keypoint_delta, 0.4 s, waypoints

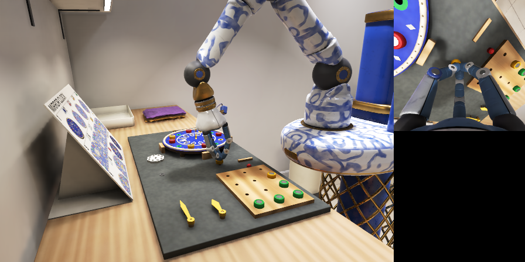R 58 305 735, 24 97 -2, 43 -12 -89, 0, tips 0 -6 147, 6 4 148, -6 4 147. Base. Camera 1176, -1 29 96, 100 4 0

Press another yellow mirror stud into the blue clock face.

R521486499448506522468508484t500483500i514508499m486508499 B500500500
